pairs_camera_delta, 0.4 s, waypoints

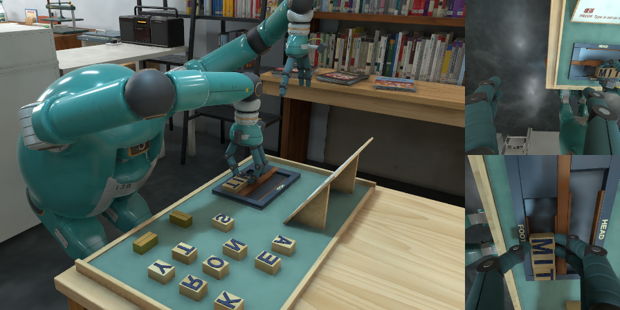R 32 51 1068, -2 92 38, 83 23 -51, 35, tips 0 -26 145, 12 25 147, -12 26 147. L 181 -201 1172, -1 92 39, -55 32 -77, 126, tips 0 75 145, 12 -74 147, -12 -74 147. Base. Camera 1242, 1 -92 -39

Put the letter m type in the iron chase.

R: position x=+0 y=-3 z=-2 grip=+6 thumb thumb_x=+0 thumb_y=-4 thumb_z=+0 index index_x=+0 index_y=+4 index_z=+0 middle middle_x=+0 middle_y=+4 middle_z=+0 | L: position x=+0 y=+0 z=+0 | base forward=+0 left=+0 turn_left=+0.0
